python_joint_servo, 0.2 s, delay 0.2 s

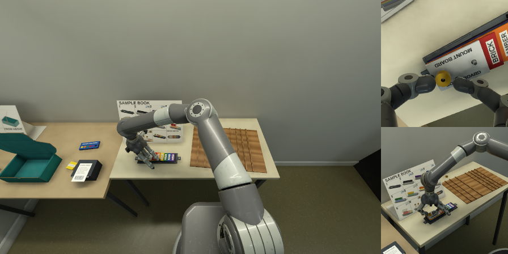R joints -12 77 61 80 130 -75 47, 501 474 54, 1 1 -100, -52 -85 -2, 24, tips 0 -25 158, 30 120 161, 0 23 160, -30 123 158. Torso joints 879. Base. Camera 17 157 895, 65 0 -76, 1 -100 0
arm.servo_j([-0.212, 1.339, 1.065, 1.398, 2.273, -1.317, 0.826])
arm.gripper.move(0.024)
arm.move_thumb(0.000, -0.025, 0.158)
arm.move_index(0.030, 0.120, 0.161)
arm.move_middle(0.000, 0.023, 0.160)
arm.move_ring(-0.030, 0.123, 0.158)
torso.move(0.879)
base.move(0.000, 0.000, 0.000)

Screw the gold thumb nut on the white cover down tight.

arm.servo_j([-0.162, 1.447, 1.214, 1.385, 2.190, -1.458, 0.058])
arm.move_index(0.030, 0.122, 0.159)
arm.move_ring(-0.030, 0.124, 0.157)
torso.move(0.878)
